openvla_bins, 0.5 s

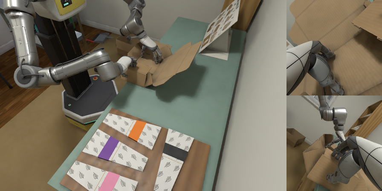R -85 -145 976, 20 29 93, 42 -89 19, 53, tips 13 16 134, 25 86 135, 6 85 135, -11 86 131. L 42 -239 1131, 1 65 76, -89 -34 31, 98, tips 9 7 134, 24 -105 137, 6 -108 134, -11 -110 131. Base. Camera 1525, 0 -65 -76

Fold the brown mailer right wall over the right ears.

121 126 102 159 140 118 183 127 122 128 128 135 128 128 138 128 128 134 128 128 129 128 128 128 128 201 128 117 130 127 132 129 128 131 128 128 128 128 128 128 128
